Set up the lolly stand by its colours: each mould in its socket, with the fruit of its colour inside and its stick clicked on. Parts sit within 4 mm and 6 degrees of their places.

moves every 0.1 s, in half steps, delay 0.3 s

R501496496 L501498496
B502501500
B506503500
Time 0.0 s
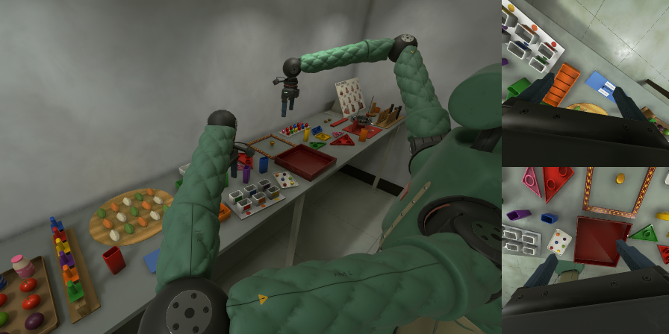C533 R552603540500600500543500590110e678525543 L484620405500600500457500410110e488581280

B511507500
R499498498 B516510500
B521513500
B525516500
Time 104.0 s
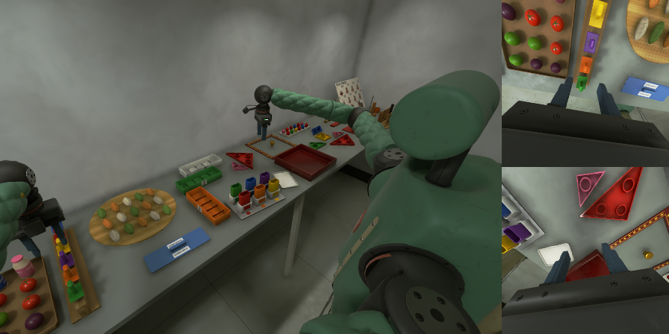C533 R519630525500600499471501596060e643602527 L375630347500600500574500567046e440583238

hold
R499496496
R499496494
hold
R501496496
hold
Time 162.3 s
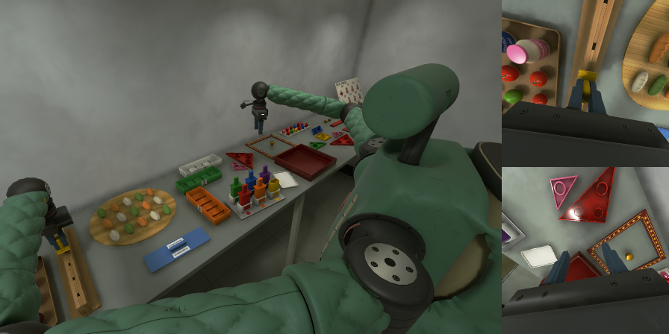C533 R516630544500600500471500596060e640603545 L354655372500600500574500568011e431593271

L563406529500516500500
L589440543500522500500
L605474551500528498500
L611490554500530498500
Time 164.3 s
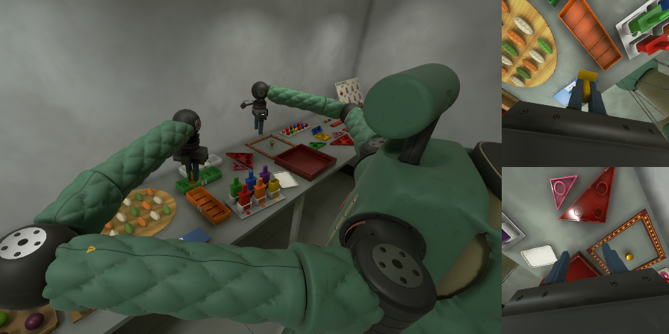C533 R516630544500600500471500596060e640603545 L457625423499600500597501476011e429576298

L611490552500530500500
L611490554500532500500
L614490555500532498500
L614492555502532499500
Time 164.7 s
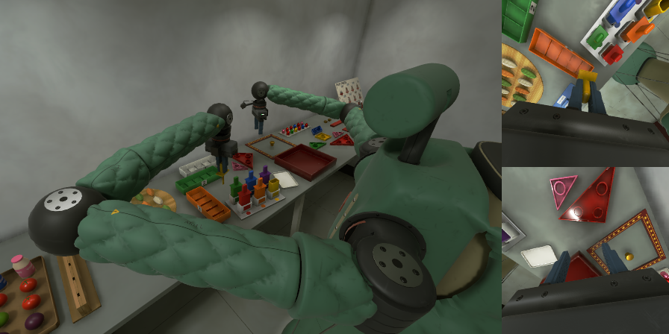C533 R516630544500600500471500596060e640603545 L484623437500600500588500452011e431573323

L614492555502532500500
L615492553500530500500
L613498553500528500500e544498611
L598528547500522498500
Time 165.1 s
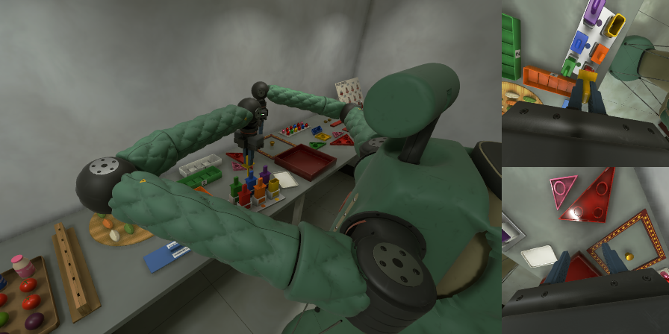C533 R516630544500600500471500596060e639603545 L509622449500600500573500432011e437572347

L576556536502516499500
L543560518
L518552504502504500500
L505530497
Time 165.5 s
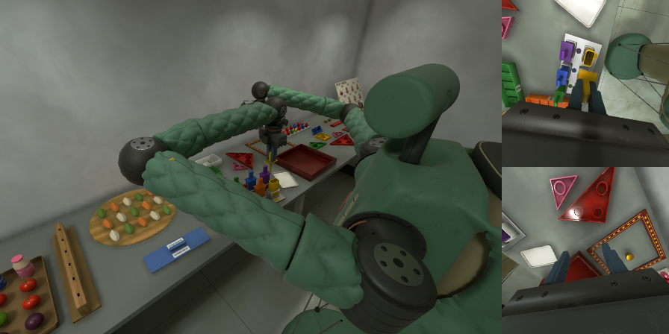C533 R516630544500600500471500596060e639603546 L530628460500600500561500420011e445574367

L503506497500500500500
hold
hold
L500520498
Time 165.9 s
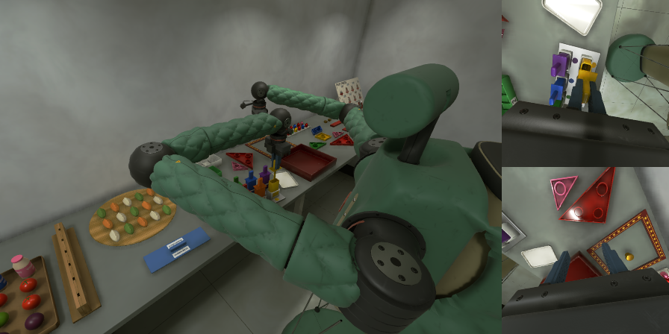C533 R516630544500600500471500596060e639603546 L533636461500600500559500419011e446578369

L499544498
L499556496
L499552496
L501542496
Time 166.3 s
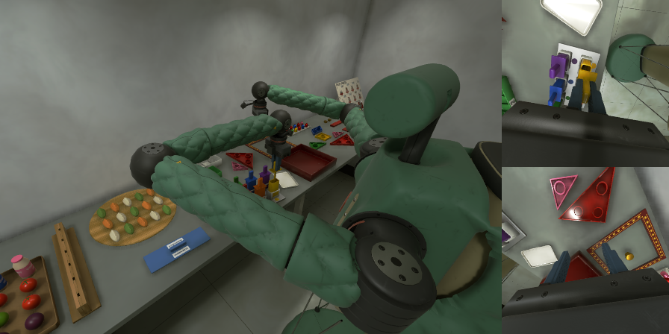C533 R516630544500600500471500596060e639603546 L533641461500600500559500419011e446581370

L503528497
L502522499
L500518498
L500510498
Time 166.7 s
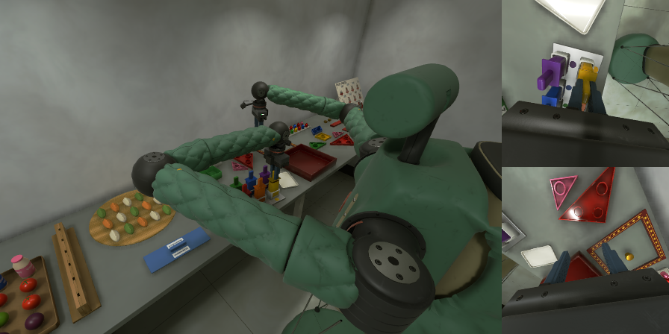C533 R516630544500600500471500596060e639603546 L532651461500600500559500419011e445586370

L500510498
hold
hold
L500504498500500500540
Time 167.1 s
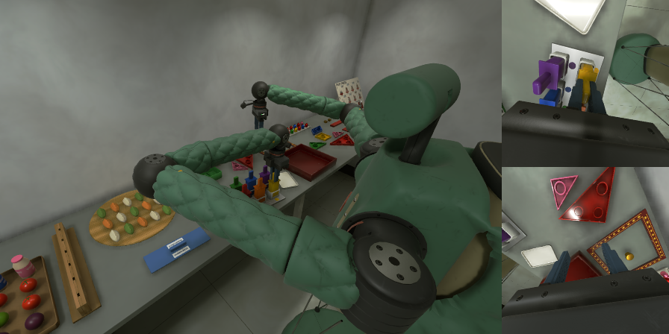C533 R516630544500600500471500596060e639603546 L532652461500600500559500419011e445587370

L501498496500500500540
L501498496500500500540
L503492497502500500537
L503472497
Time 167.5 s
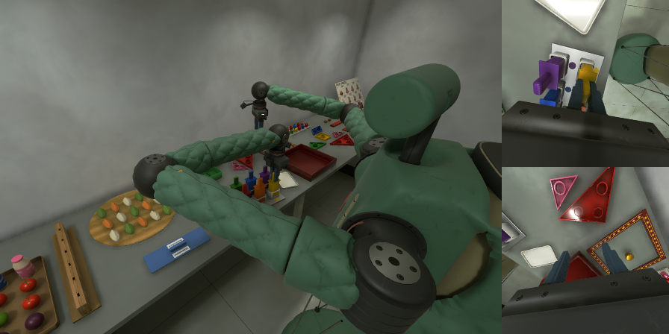C533 R516630544500600500471500596060e639603546 L532652461500600500559500419013e445587370

L500446498
L488422497
L475404494
L452404493
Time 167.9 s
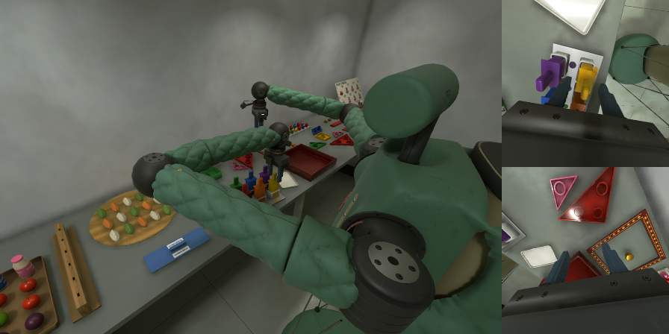C533 R516630544500600500471500596060e639603546 L532647461500600500559500419060e445584370

L434412491
L424428491
L422442490
L434460493
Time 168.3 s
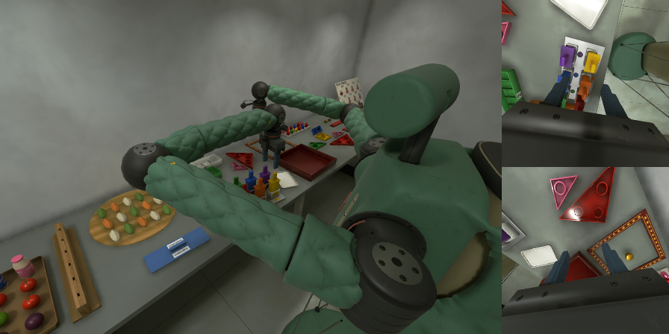C533 R516630544500600500471500596060e639603546 L522627460500600501559500419060e443574362

L454474494
L479486495
hold
L500498498
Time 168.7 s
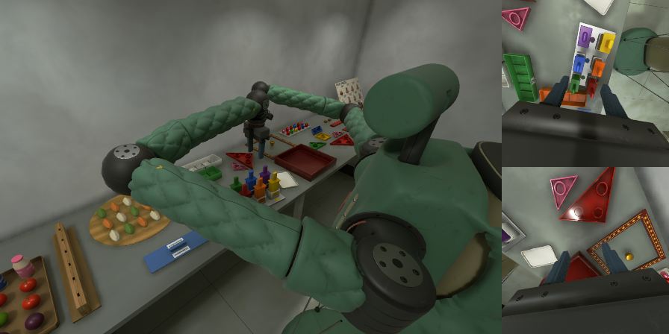C533 R516630544500600500471500596060e639603546 L508618459500600500559500419060e439571353

hold
hold
hold
hold
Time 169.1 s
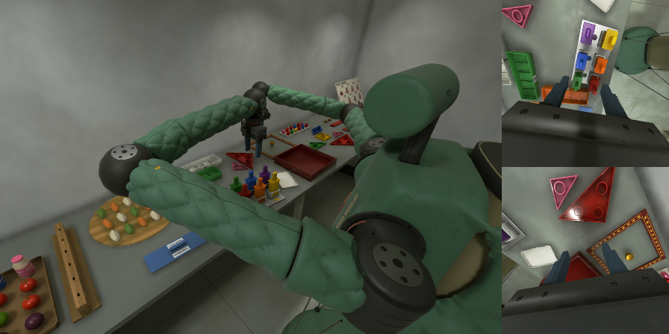C533 R516630544500600500471500596060e639603546 L507618459500600500559500419060e439571353

hold
hold
hold
hold
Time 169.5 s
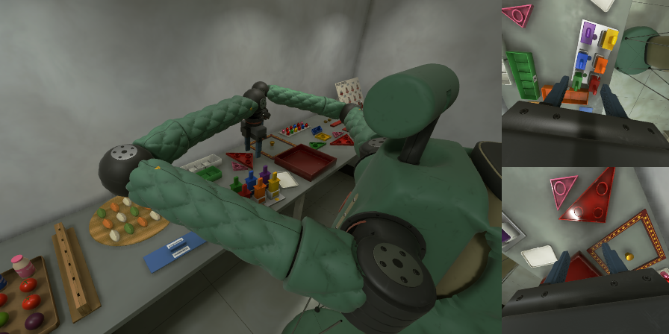C533 R516630544500600500471500596060e639603546 L507618459500600500559500419060e439571353

done
